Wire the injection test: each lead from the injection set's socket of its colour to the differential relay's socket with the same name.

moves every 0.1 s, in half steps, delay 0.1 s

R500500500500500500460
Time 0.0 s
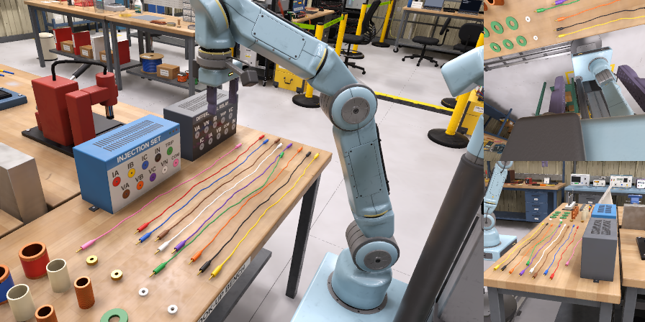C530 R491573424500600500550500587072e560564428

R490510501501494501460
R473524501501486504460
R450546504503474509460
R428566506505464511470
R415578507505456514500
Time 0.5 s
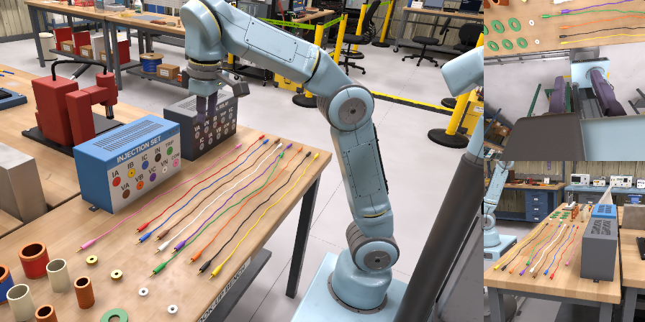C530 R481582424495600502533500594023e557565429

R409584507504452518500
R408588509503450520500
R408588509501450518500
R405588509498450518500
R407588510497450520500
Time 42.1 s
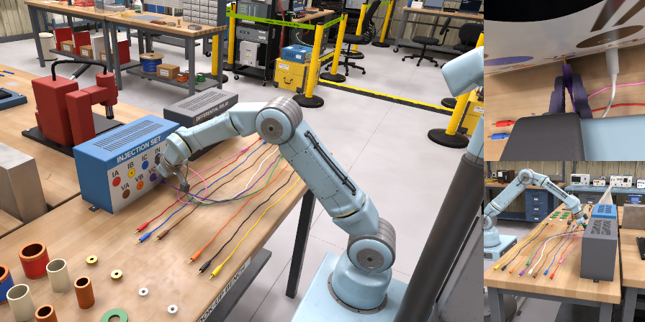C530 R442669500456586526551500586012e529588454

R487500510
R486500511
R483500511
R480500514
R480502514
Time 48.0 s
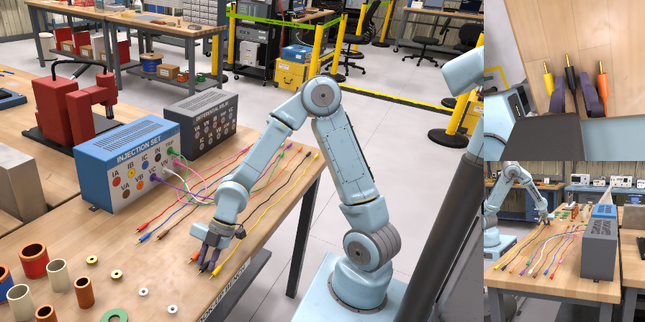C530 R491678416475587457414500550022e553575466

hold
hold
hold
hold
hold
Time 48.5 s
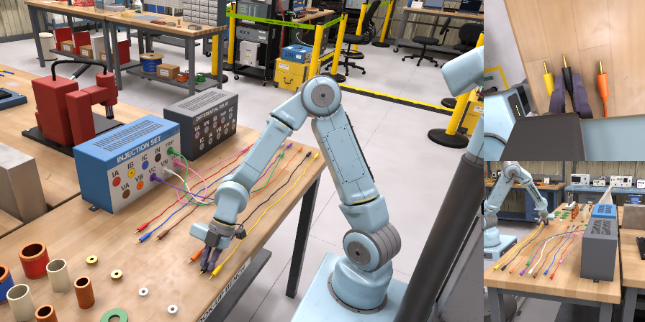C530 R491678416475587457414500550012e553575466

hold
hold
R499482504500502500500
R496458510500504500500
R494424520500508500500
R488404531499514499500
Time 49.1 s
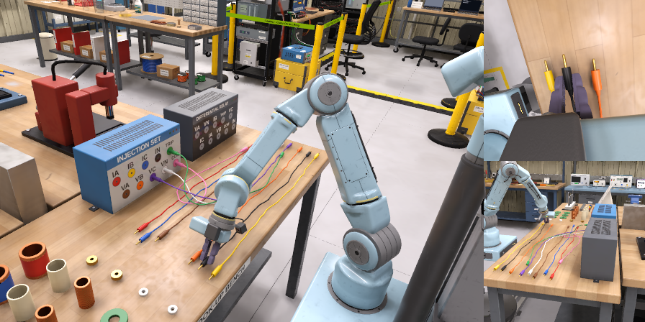C530 R490669418474587458415500553012e560571464

R479406553499524499500
R468424576500536500500
R462454593500546500500
R460480600500552500500
R458492603500554500500
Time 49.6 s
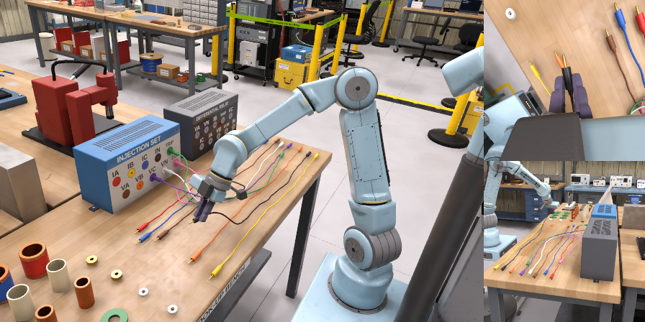C530 R482652439461587470440501580012e571565458

R458494603501554501500
R459496604501554501500
R460498606500554500500
R459496604500554500500
R459496604501552501500
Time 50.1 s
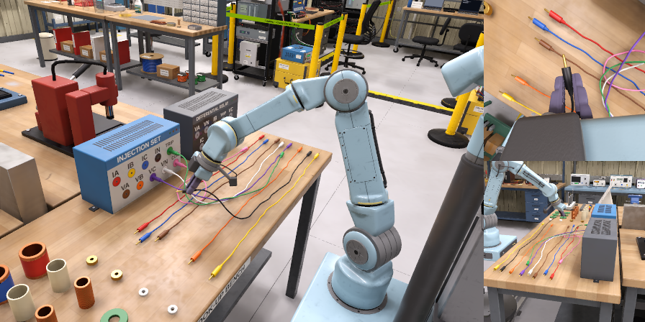C530 R470650467451587492486501599012e565567457

R459496604501552501500
R460498606501554499500
R458498603501554499500
R456502598500552500500
R452510583501546501500
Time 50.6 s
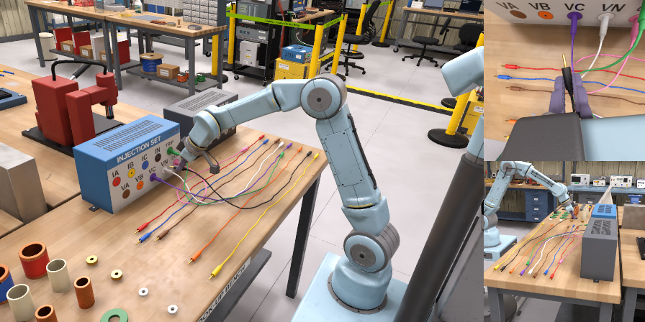C530 R459650495454587517535501594012e551573458

R448518562501536501500
R456516538500520500500
R467510524500508500500
R481502512
R490500504
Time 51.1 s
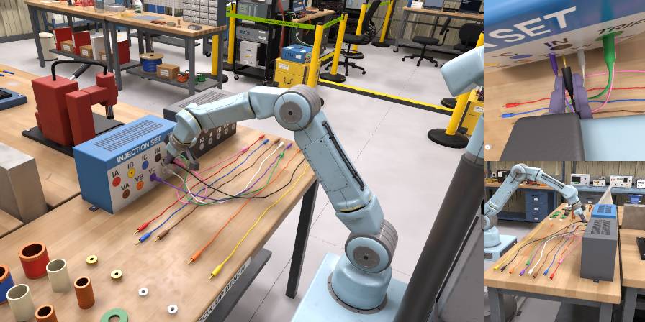C530 R449652505457587525551501586012e540581459

R496500501
hold
hold
R499500499500500497500
hold
R497502500497500497500
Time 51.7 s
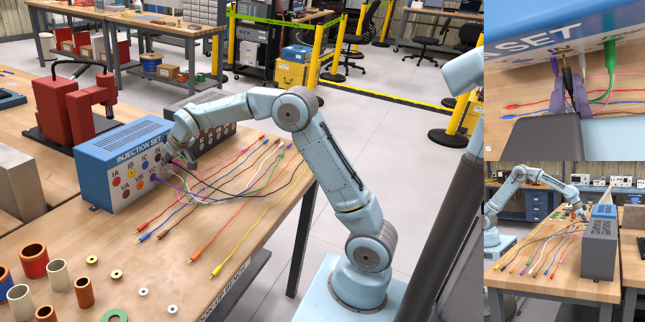C530 R448652505458587525551500586012e539581459

R493502504499500499500
R489500505
R490500504
R490498504
R489498505
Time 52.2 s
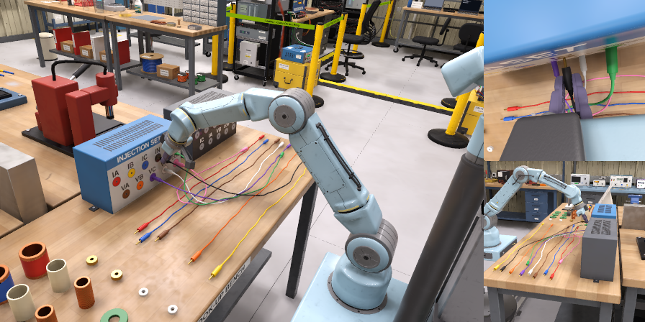C530 R446653506459588524551500586012e537583460

R487500507
R486500508
R487498507
R486498508
R481500510
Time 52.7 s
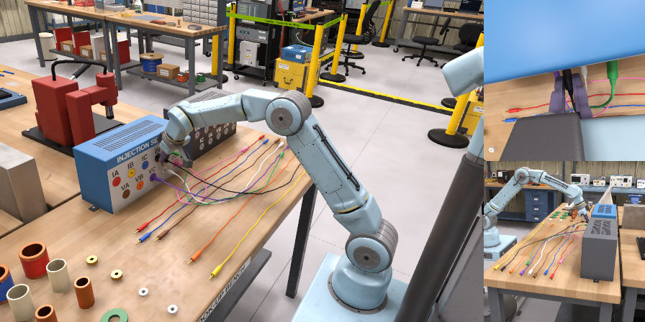C530 R444652507460588524552500586012e535585461

R480500511
R479498512
R479498512
R499502501501500501500
R499500501503498503500
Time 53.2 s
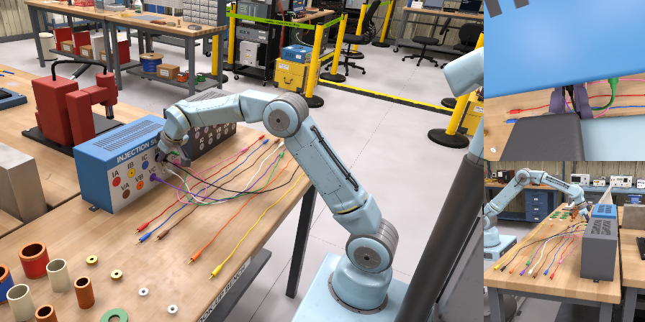C530 R443653508460589524552500586012e534586462

hold
hold
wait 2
R501498499501500501500
hold
hold
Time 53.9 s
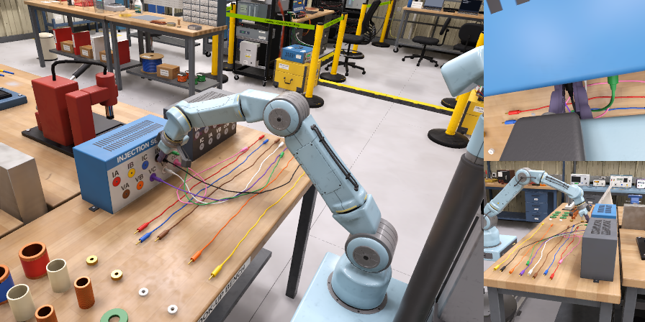C530 R443653508459588525551500586012e534585461

hold
R503498497499500501510
hold
R501498499
hold
R504494496503496500500
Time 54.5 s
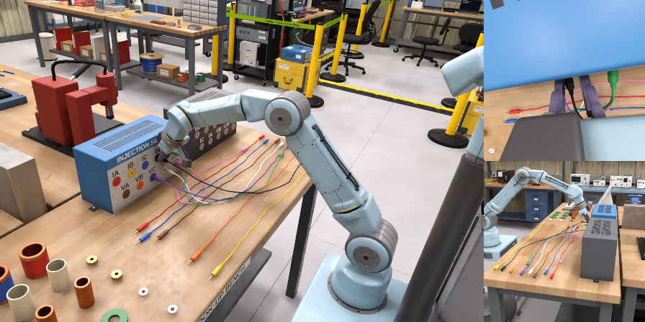C530 R443652508458588524551501586022e535585462

R516482485503488500500
R530472465501476501500
R546474441501462501500
R552480419500452500500
R548492406500448500500
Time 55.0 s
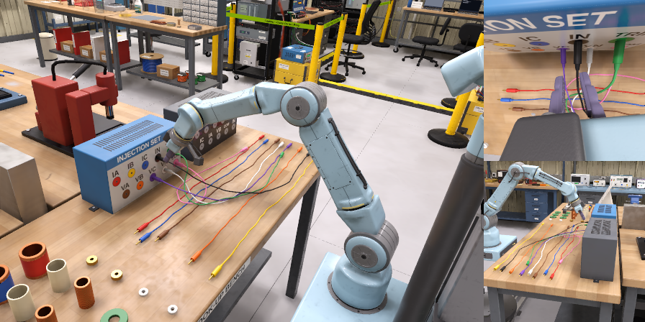C530 R452647495453587513526499597022e548576460

R542504400500444500500
R541510399500444500500
R540512397500444500500
R541512396500444500500
R541510399500444500500
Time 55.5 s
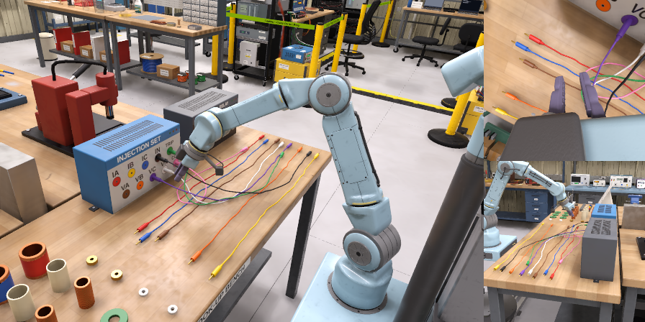C530 R464649468452587488474499597022e561569461

R541512399499444499500
R541512399499444499500
R544512399497444500500
R542516400497446500500
R542530400499446499500
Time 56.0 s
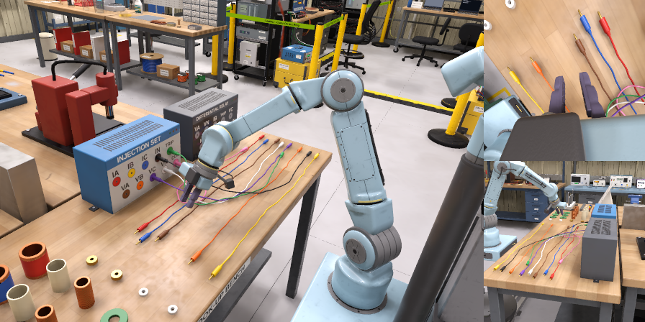C530 R476652441464587465429499571022e566569463

R537548409500452500500
R528568434500468500500
R518572458499482499500
R509558477499492499500
R504536493
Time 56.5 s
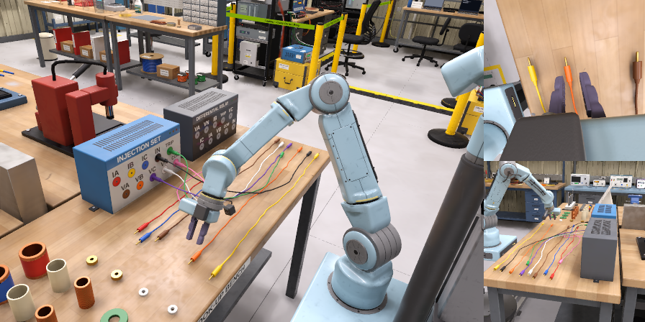C530 R483668425476587457413500549022e557574468

R503520497
R500508500
R500502500
hold
hold
R499514499
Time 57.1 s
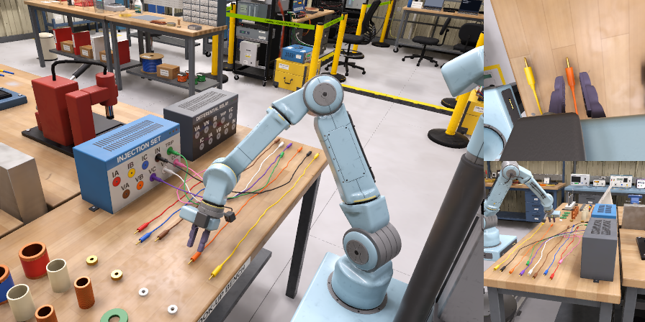C530 R484671424475587457413500549022e556575469

R500528497500502500500
R500532497
R501526499
R501522501
R500514500
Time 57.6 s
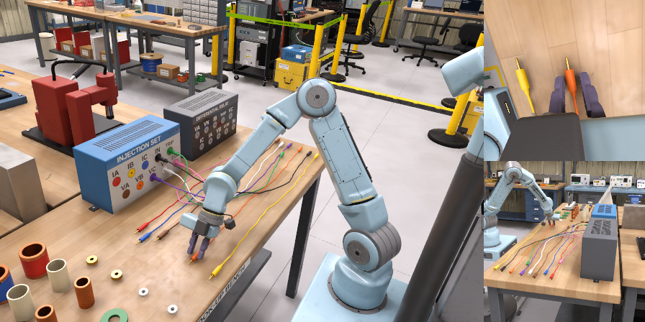C530 R484678424475587457413500550022e551578470

R500506500
hold
R500506500500500500478
hold
hold
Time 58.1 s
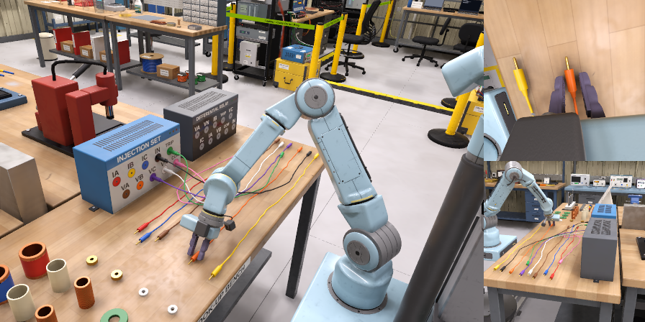C530 R484678424475587457413500550013e551578471

hold
hold
hold
hold
hold
R497486503501502499500
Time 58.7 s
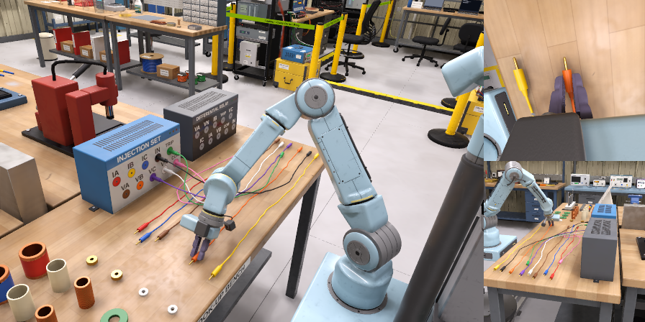C530 R484678424475587457413500550012e551578471

R496464507501506499500
R488430517500512500500
R481412529499520501500
R470426546499532501500
R458452560500546500500
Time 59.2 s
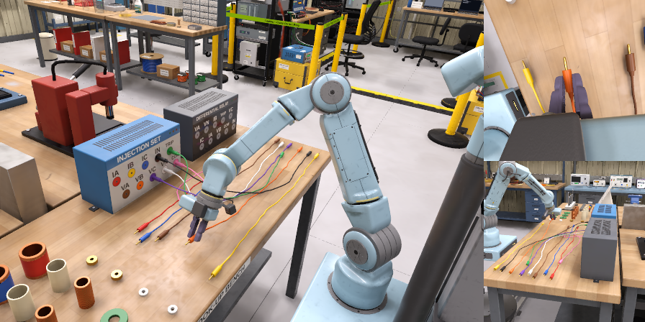C530 R479661430468587462423500563012e561571464

R452482569500552500500
R454500567500552500500
R457508567500552500500
R455508569501552501500
R457508567501550501500
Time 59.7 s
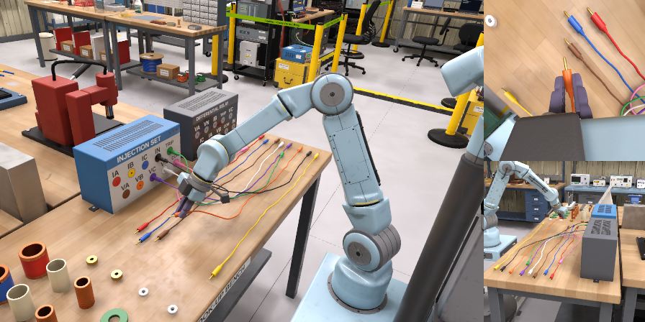C530 R467660449454587481461500592012e558570458

R455508569500552500500
R457508567500552500500
R457508567501552501500
R457508567501550501500
R455510569500552500500
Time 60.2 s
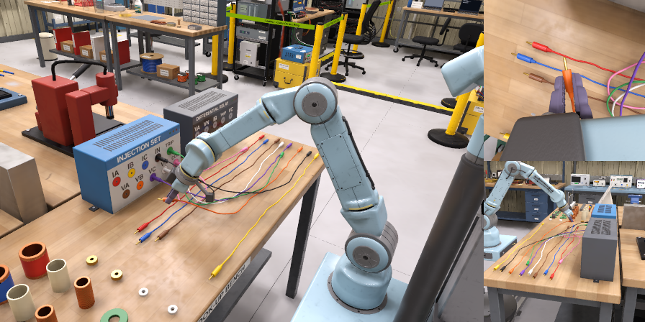C530 R454662467449586505509500600012e546573450

R455512569500552500500
R452516566500550500500
R451524556500542500500
R451530545500532500500
R460522531501518501500
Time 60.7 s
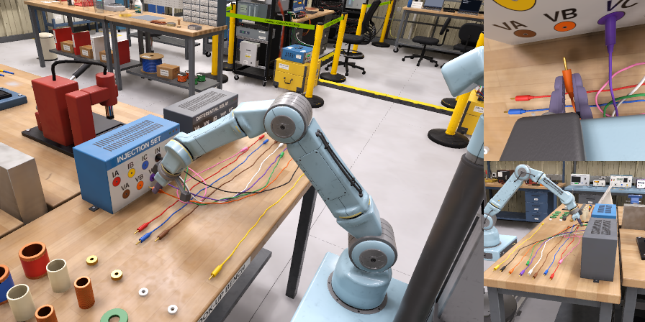C530 R441667483456586524549501587012e530583443

R471510519
R483502508
R491502506
hold
hold
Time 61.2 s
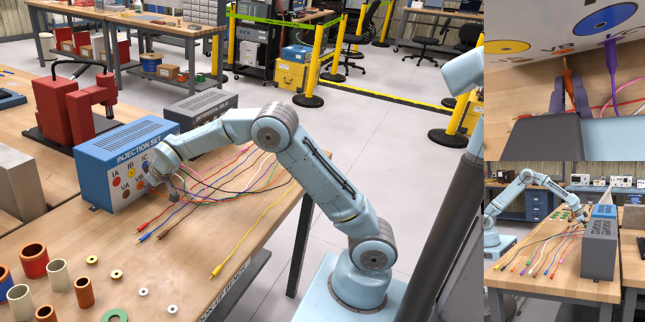C530 R437668486456586526551500586012e526587444

hold
R497500500
R496500501499500499500
R491500503
R491498506
R491500506
R491500506
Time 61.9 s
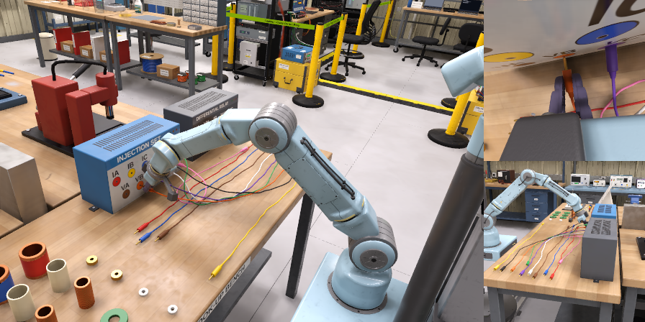C530 R435668487456586525551501586012e524589445

R489500505
R490498507
R490498507
R487498507
R487498507
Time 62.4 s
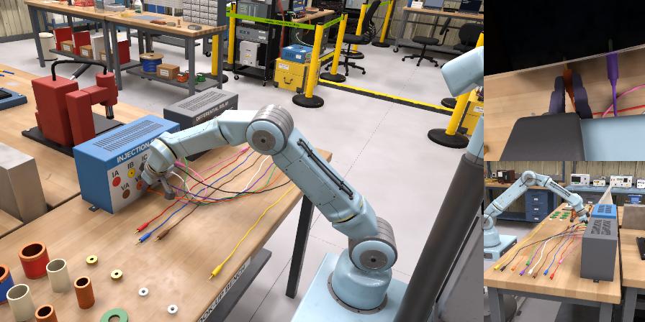C530 R433668488457587525551501586012e523591446

R486498508
R484498510
R484498510
R484498510
R481498512
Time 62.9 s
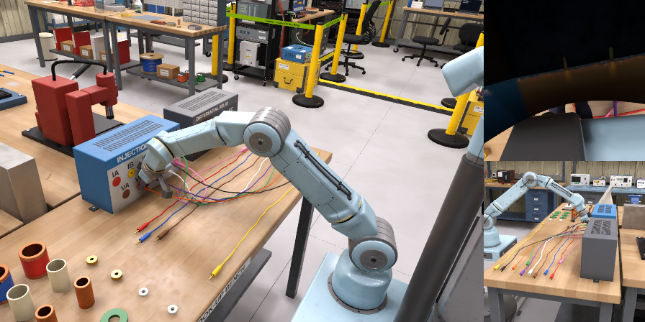C530 R431668489457587525551501586012e521593447

R499502501500500500500
R499500501503500503500
hold
hold
hold
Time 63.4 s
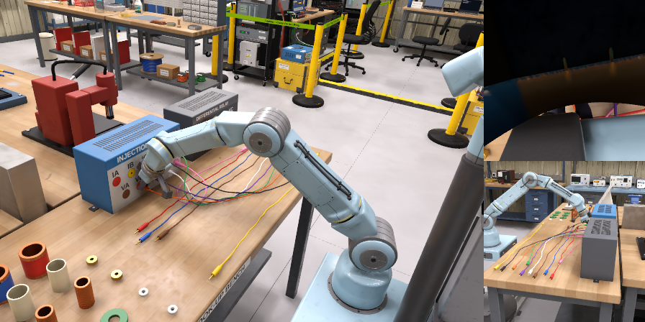C530 R431668489457587525551501586012e522592446

hold
R500498500501498501500
R503498500
hold
hold
R500500500
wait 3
R500500500500500500510
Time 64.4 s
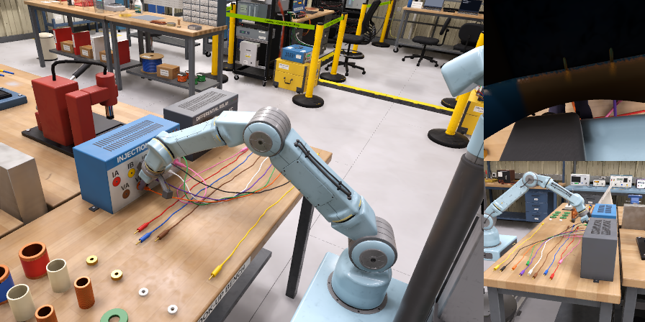C530 R431668489457587525551500586012e522592447

hold
hold
hold
R506494497500498500500
R514478489501492501500
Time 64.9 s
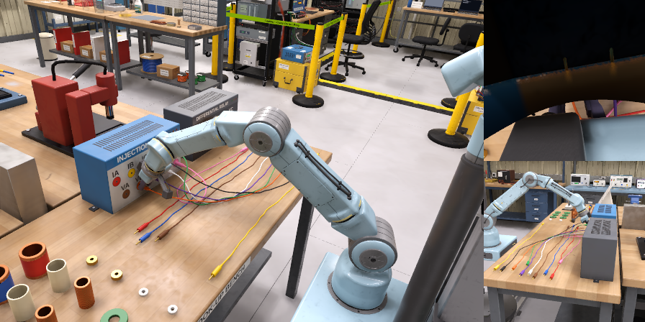C530 R431668489457587525550500586022e522591447

R523464478501480501500
R530458462501466501500
R530464454500454500500
R523476447500448500500
R513490445500448500500
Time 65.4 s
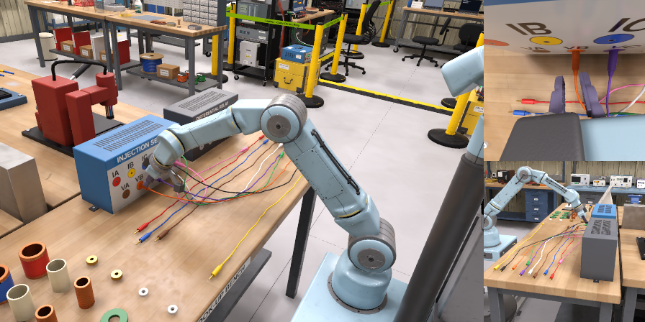C530 R438659480450586512523500597022e535581452

R508498445500448500500
R508500445500446497500
R508502448501446499500
R508502448500446500500
R509502446499446499500
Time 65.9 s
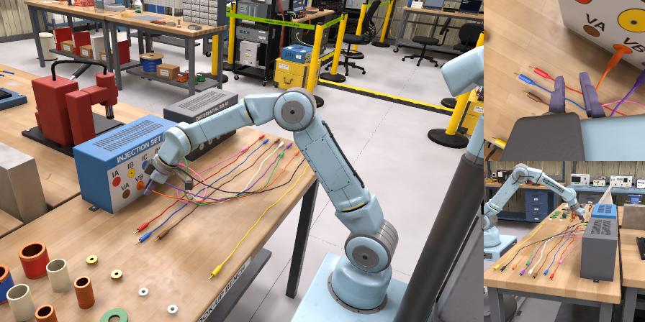C530 R441659465451586488474499596022e539582462

R511500448499448499500
R508500448500448500500
R509502449500448500500
R509506446500446500500
R509516449500450500500
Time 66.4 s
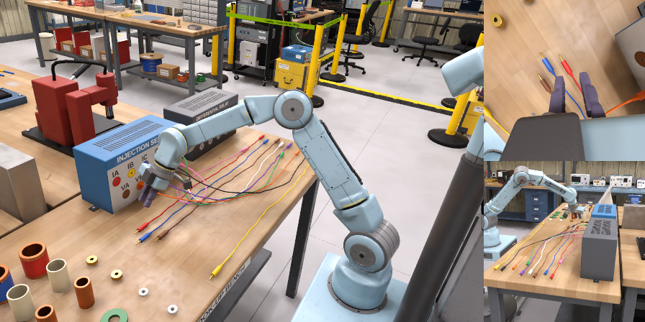C530 R444659451464587466431500572022e538586469

R508536453501460499500
R508548459501472499500
R506544475500486500500
R503532489
R501518496
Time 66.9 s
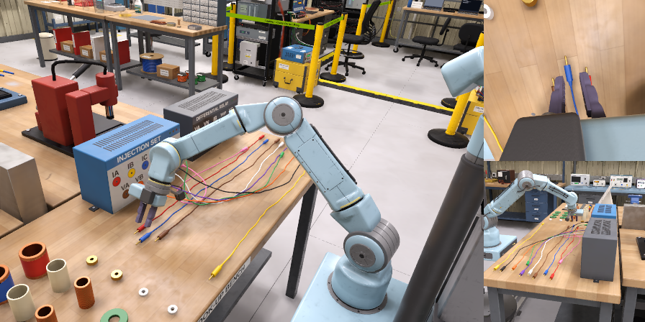C530 R446668441475587457413499550022e533592471

R500508497
R500502500500500500500
hold
hold
R501514499
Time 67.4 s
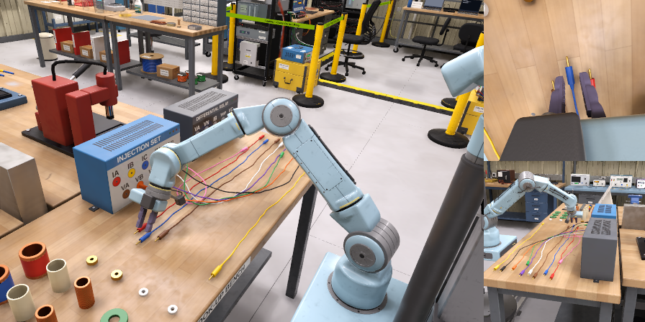C530 R446670440475587457413499550022e533592471

R501528496
R500532497
R499530499
R500524500
R500514500
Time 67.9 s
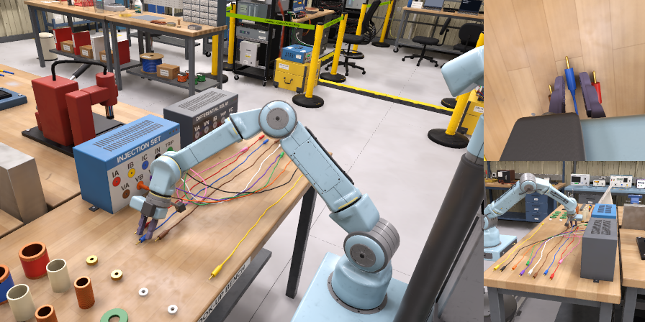C530 R446677440475587457414500550022e530596472

R500506500
R500504500
R500504500500500500478
hold
hold
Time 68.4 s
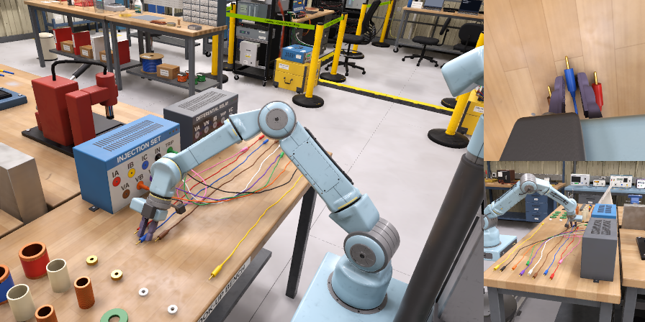C530 R446678440474587457414499550013e530596472

hold
hold
hold
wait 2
R501484501499502499500
R501458504499504499500
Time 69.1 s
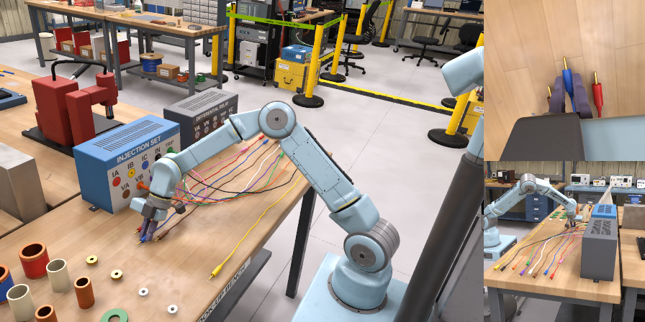C530 R446677440475587457414500551012e531595472

R503420509500508500500
R504398516500512500500
R504400530500526500500
R504414544500540500500
R506448552500548500500
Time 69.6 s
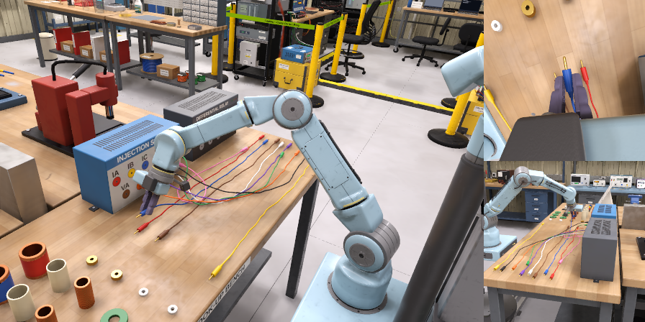C530 R447653446466587463426500567012e541583467

R505482554500550500500
R502498557500552500500
R503498558500552500500
R506496558499552501500
R505498559500552500500
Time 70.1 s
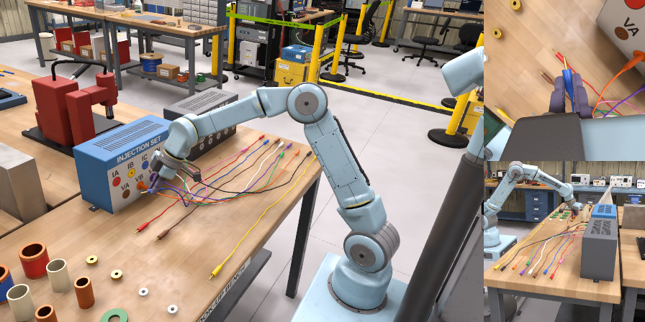C530 R448651462453586483466500594012e547576461

R505496559500554500500
R505498557500554500500
R506498558501552501500
R505498559501552501500
R503498558500552500500
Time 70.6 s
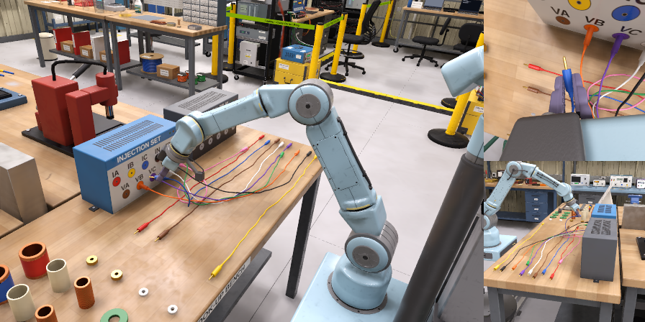C530 R449650478450586508516500599012e546574452

R499502557500550500500
R482512553500546500500
R465518545500536500500
R463514533500522500500
R470506521
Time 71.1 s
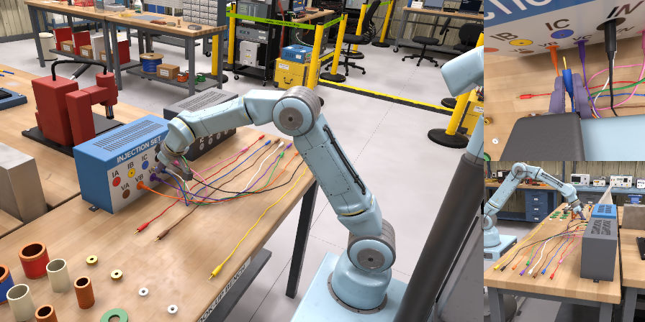C530 R443652491456586525550500587012e536579448

R483502511500502500500
R491502506
hold
hold
hold
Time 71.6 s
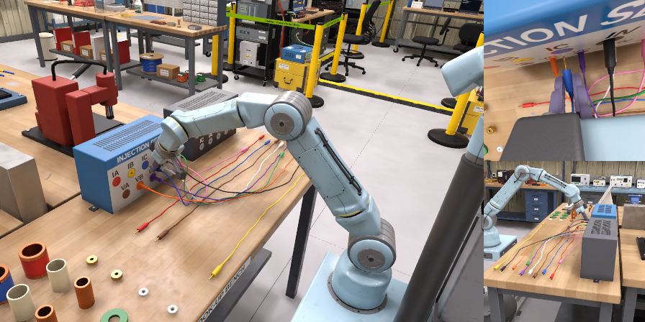C530 R441653492456586526551500586012e534582449

R500500500
R497500500
R493500501
R491500503
R491498506
R491498506
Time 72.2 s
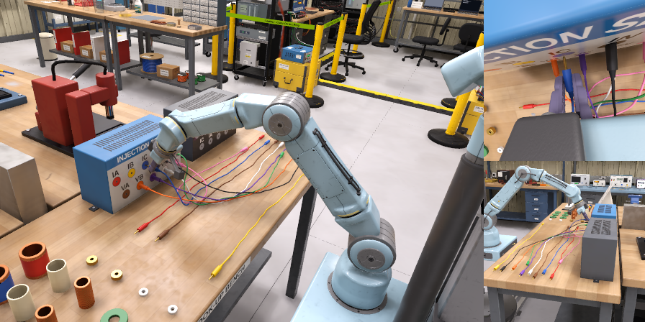C530 R439652493456586526551500586012e532583449

R491500506
R489498505
R487498507
R489498505
R487498507
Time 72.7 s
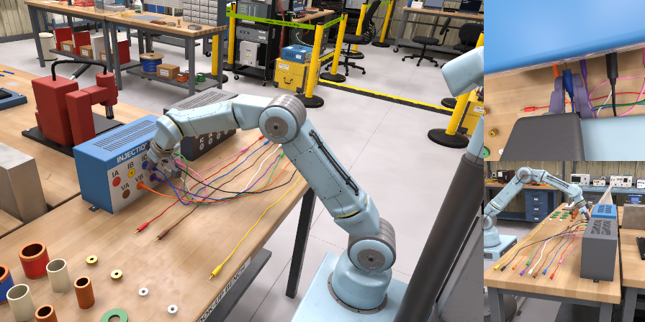C530 R437653494457586525551500586012e530585450

R489498508
R487498507
R486498508
R484498510
R483498511
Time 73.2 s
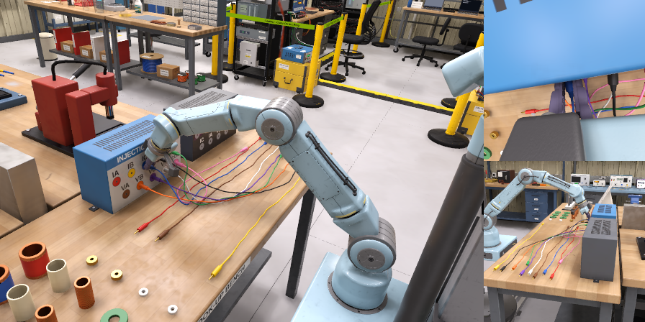C530 R435653495457587525551500586012e528587451

R479498512
R497502503500500500500
R500500500503498503500
hold
R500500500
